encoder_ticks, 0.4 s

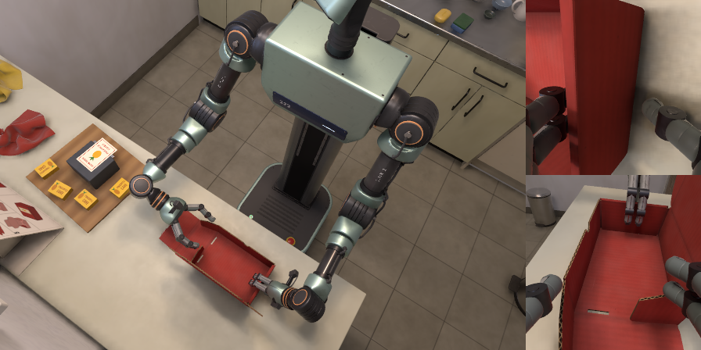R joints 14 13 73 80 -95 -13, 480 -124 103, -4 93 -38, 99 9 12, 85, tips 0 -52 145, 12 50 146, -12 50 147. L joints 18 3 76 37 -94 -90, 512 123 34, -1 -57 -82, 2 82 -57, 44, tips 0 33 146, 12 -28 147, -12 -29 146. Torso joints 783. Base. Camera 716 147 1244, -40 -17 -90, -53 84 8
2207,2200,2877,2963,972,1904,85,0,-52,145,12,50,146,-12,50,147,2251,2077,2913,2471,976,1029,44,0,33,146,12,-28,147,-12,-29,146,783,0,0,2048

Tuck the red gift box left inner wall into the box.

2169,2272,2939,2976,999,2026,85,0,-52,145,12,51,146,-12,50,147,2253,2106,3024,2554,887,1139,47,0,33,146,12,-28,147,-12,-29,147,782,0,0,2048
